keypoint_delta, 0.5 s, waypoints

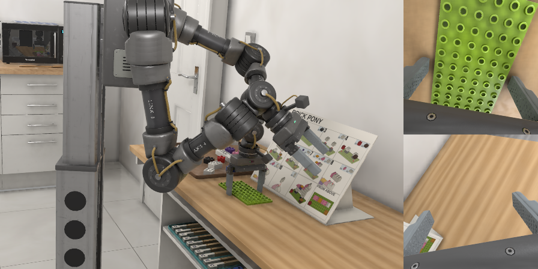R 309 314 1123, 76 63 -17, -36 19 -91, 110. L 185 552 1525, 0 100 0, -89 0 -45, 110. Base. Camera 566, 2 24 97, 100 -7 0

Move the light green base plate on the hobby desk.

R500500500 L500501500523499511478499489 B500500500
